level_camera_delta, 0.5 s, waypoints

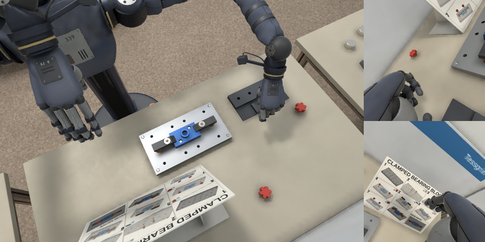R -213 421 223, 0 100 0, 36 0 -93, 96, tips 15 -12 123, 21 106 124, 4 106 125, -13 107 122, -28 104 102. L 235 753 373, -1 100 0, 4 0 100, 21, tips 17 -22 107, 17 -72 107, 6 -43 74, -10 -41 65, -22 -40 59. Base. Camera 825, -5 91 41, 100 5 0

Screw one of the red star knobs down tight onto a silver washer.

R500500500 L670513537500481499500i499499501m500500500r500501501l501501501 B500500500
